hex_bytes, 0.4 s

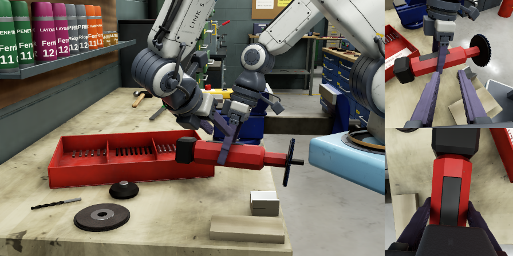R 78 331 927, -30 95 -10, 27 19 95, 55. L 53 232 819, 45 59 68, 85 -5 -52, 32. Camera 444, 0 27 96, 100 0 0

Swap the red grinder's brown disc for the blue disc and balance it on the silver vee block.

4AE6E783471F7C658D6F78018008018008008009A8
